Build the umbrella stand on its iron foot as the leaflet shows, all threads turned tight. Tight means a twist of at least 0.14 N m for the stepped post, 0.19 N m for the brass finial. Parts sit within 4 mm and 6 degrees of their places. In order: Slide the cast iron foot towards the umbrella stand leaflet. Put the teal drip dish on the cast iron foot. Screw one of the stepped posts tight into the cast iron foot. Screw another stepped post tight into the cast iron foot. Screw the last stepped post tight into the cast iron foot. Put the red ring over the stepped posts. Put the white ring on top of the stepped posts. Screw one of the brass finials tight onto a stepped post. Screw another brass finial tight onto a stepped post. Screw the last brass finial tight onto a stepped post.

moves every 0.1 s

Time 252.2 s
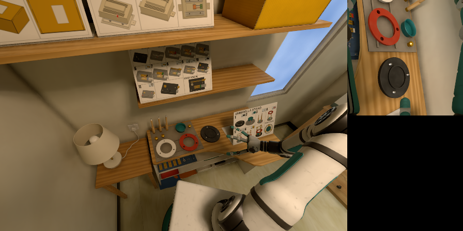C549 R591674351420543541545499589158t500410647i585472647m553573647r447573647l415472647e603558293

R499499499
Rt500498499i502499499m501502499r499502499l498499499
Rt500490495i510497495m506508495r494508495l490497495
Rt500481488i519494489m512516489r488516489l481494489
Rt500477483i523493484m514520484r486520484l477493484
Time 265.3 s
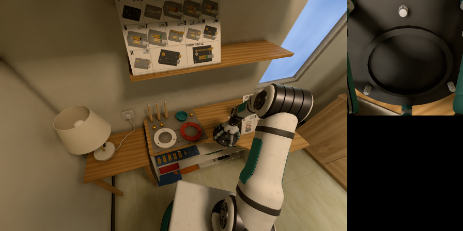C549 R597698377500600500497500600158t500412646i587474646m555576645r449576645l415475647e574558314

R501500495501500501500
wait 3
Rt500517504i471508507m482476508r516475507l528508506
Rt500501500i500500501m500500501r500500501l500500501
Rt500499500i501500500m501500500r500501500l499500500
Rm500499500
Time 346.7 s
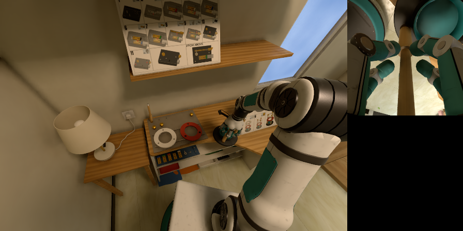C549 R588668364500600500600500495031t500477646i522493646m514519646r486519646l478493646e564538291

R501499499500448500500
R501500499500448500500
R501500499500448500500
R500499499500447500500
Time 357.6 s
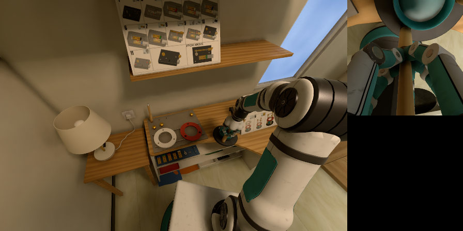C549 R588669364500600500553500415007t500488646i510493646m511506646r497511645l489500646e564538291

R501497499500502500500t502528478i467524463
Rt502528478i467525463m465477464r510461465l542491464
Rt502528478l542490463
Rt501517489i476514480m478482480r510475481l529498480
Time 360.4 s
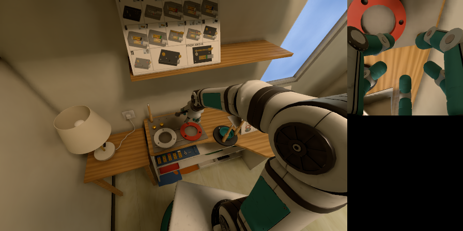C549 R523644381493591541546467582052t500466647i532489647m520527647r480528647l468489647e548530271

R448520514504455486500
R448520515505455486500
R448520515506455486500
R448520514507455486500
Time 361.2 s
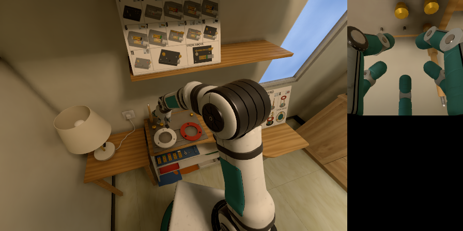C549 R477662393481590540419463546052t500466647i532489647m520527647r480528647l468489647e529542295

R452515507506460479500
R460511503504466480500
R472507501502476484500
R484503500501486490500
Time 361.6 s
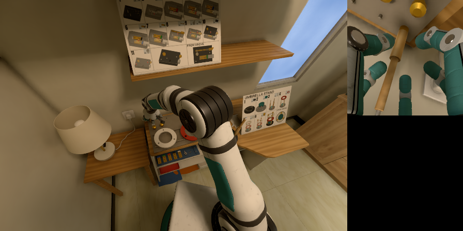C549 R462666394489592537401487503052t500466647i532489647m520527647r480528647l468489647e519551301

R494500499501494496500
hold
hold
hold
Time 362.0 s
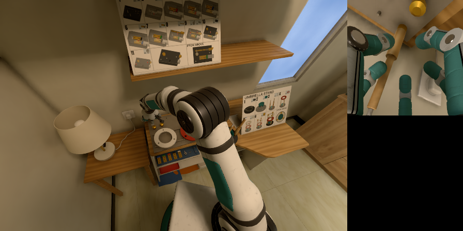C549 R460666395489592538401488500052t500466647i532489647m520527647r480528647l468489647e517552302

R500500504497500500500
R498501510494500498500
R496502518489500497500
R493503523485500496500t500503500i497501500m498498500r501498500l502501500
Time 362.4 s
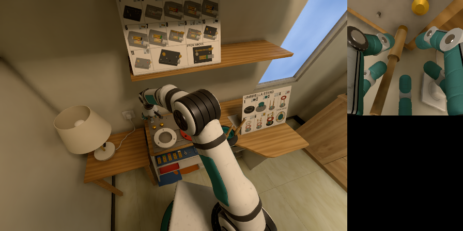C549 R459668400493596526400492502052t500466647i532489647m520527647r480528647l468489647e515558307

R493503524485500496500t500506500i494502500m496496500r503496500l505502500
R494503521486500496500t500506500m496496500r503496500
R495502518488500497500t500505500i495502500m496495500r503496500l505502500
R496503515491500498500t500504498i494502498m497495498r503496498l505502498
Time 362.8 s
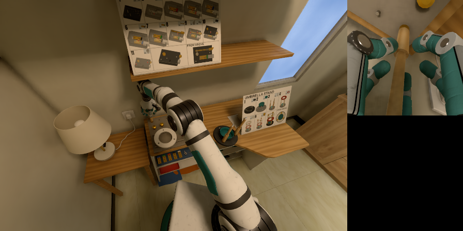C549 R456670409498600506400498503039t500473647i526492647m516522647r483523647l473491647e510578320

R498504511493500498500t500512495i484505493m490487493r509487493l516505493
R499504505496500499500t500501500i499500500m499499500r500499500l501500500
R500504501t500505498i492503496m495493496r505493497l507502497
R501501500500500500500t500496502i505499503m503504503r497505503l495498503
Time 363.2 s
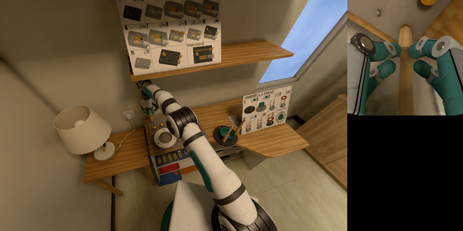C549 R456672411500600500400500503024t500479644i517494644m511515643r488516644l481494644e508591325

R501501499t500501501i500500502m501500502r499501502l500500502
Rt500500502m501501503r499501503l499500503
Rt500503501i497501501m499498501r501498501l502501501
Rt500504500i496501500m498497500r502497500l504501500
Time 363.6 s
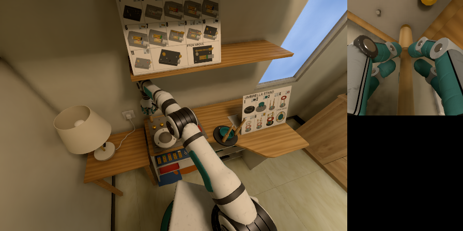C549 R456672411500600500400500503025t500480646i518494647m512516646r487518646l480494647e508592325

Rt500504500i496501500m497496500r503496500l505501500
Rt500504500i495501500l505501500
Rt500504500i496501500m497496500r503496500l505502500
Rt500504500i495502500m497496500r503496500l505502500
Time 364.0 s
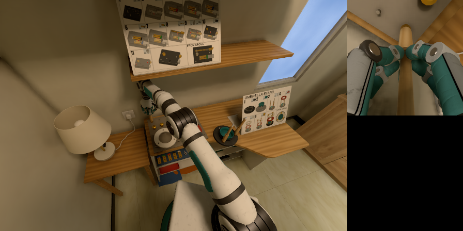C549 R456672411500600500400500503015t500485646i514495647m509512647r490514647l486495647e508592325

Rt500504500i500501500m497496500r503496500l505502500
Rt500504500i500500499m500500499r503496500l505502500
Rt500499500m500500499r503496500l500500499
Rt500504498i493502497m495494496r503495497l507502496
Rt500516490i477507486m485480485r513482485l522507484
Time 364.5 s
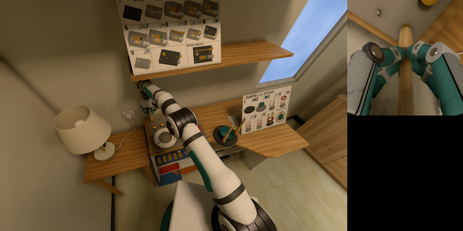C549 R456672411500600500400500503010t500487647i514495647m508511647r493510647l488496647e508593325

Rt500526482i465512472m478470472r520472471l535512471
Rt500530477i462513464m476467464r523469464l539513463
Rt500529478
Rt500528478i463513465
R501496499
R501492499
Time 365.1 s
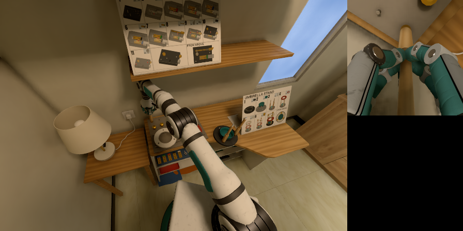C549 R456672411500600500400500503007t500489646i512496646m507510646r493509646l490497646e508593325

R502488498
R504486497501499501500
R510489496504498502500
R517493495506496502500
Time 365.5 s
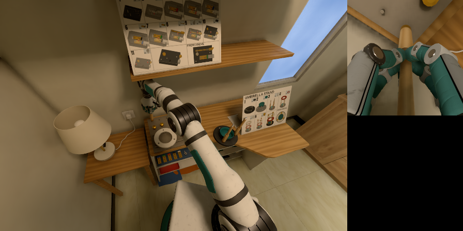C549 R458667411498600504400498500007t500489646i512496646m507510646r493509646l490497646e510585323

R521496493507495502500
R526498492509494503500
R530499490511493503500
R533499489511493503500
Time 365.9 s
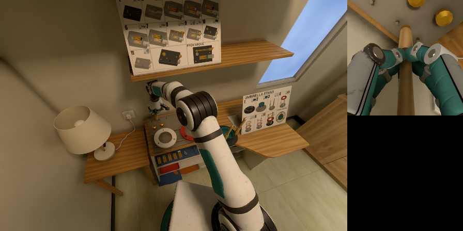C549 R470667408493598517401495490007t500489646i512496646m507510646r493509646l490497646e517566316

R535500489512492503500
R542501488515490502500
R550501486517489501500
R556498486515488499500
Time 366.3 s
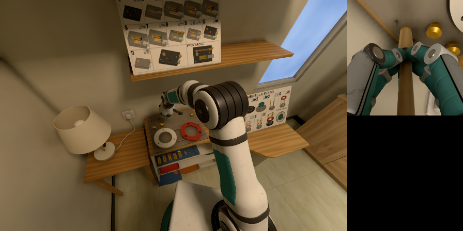C549 R489668404486592537404496474007t500489646i512496646m507510646r493509646l490497646e528551306

R561495487511487496500
R563492489507488492500m478466464r524470464l538512464
R563490490504488489500
R563489491502488488500
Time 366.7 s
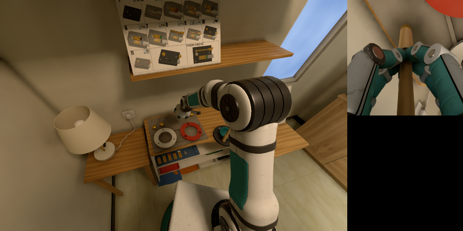C549 R516665400489589544411511456007t500489646i512496646m507510646r493509646l490497646e540542298

R564488492501488488500
R563488492500488488500
R563489492500488488500
R560490492497488489500
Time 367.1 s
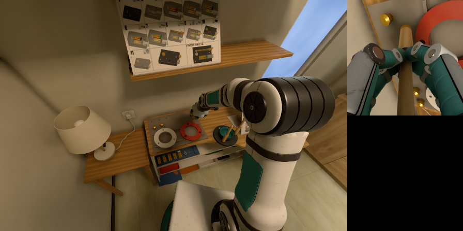C549 R543660397496590543423525441007t500489646i512496646m507510646r493509646l490497646e549538292

R557490493494488490500
R553492495490489492500
R549493497487490495500
R547495497485490496500i463514466m477467465l537512465
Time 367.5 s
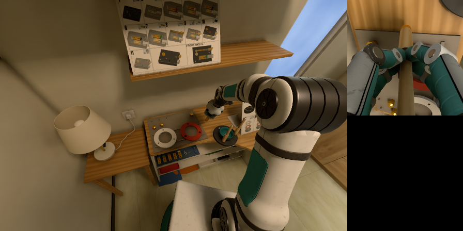C549 R565658394499596528437521425007t500489646i512496646m507510646r493509646l490497646e556538293

R546495497484489497500
R545494496485489498500
R543494497486490498500
R534496497488492498500
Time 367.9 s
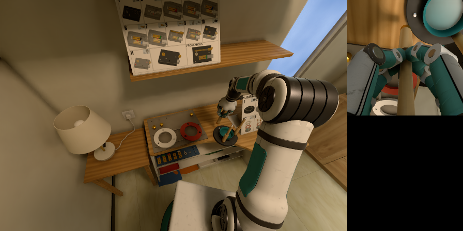C549 R584656393499600506450505413007t500489646i512496646m507510646r493509646l490497646e563543301

R523497498492495499500
R512498498496497500500
R505498498
R501499499500500499500
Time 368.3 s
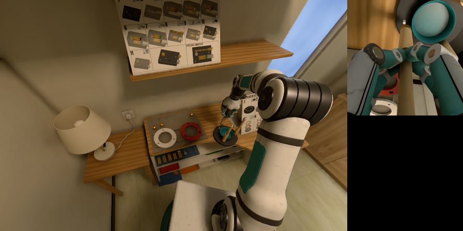C549 R588655392499600500454500411007t500489646i512496646m507510646r493509646l490497646e565546304

hold
hold
R500503499
R500508500
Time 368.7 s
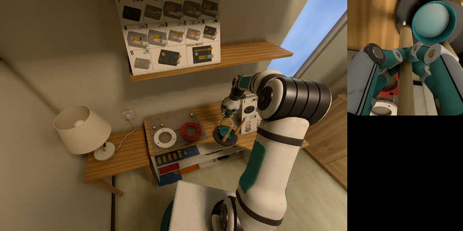C549 R588657392500600500454500411007t500489646i512496646m507510646r493509646l490497646e565546304

R500515501
R500521501
R500518500
R500511500i464515466m478466465r524469463l537511465
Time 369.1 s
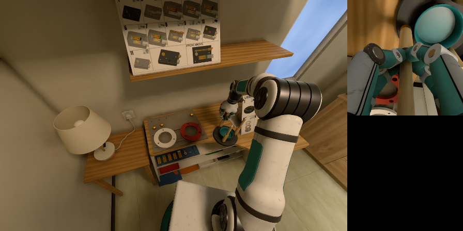C549 R588665393500600500454500411007t500489646i512496646m507510646r493509646l490497646e566549308

R500504499
hold
hold
hold
R500500499
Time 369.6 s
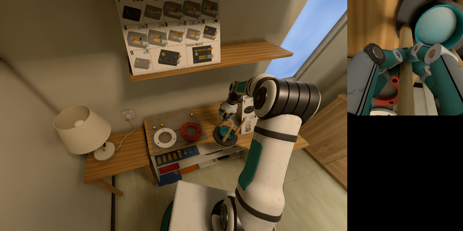C549 R588666393500600500454500411007t500489646i512496646m507510646r493509646l490497646e566550308

R500501499
R501502499
R501504499
R501505499
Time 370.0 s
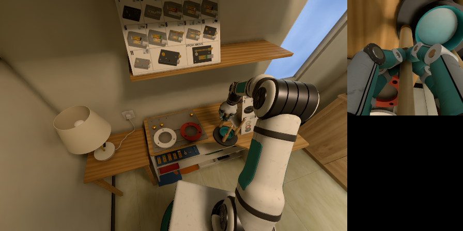C549 R588667393500600500454500411007t500489646i512496646m507510646r493509646l490497646e566550309

R500505498
R500506498
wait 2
R500505498
R500503498
R500501498
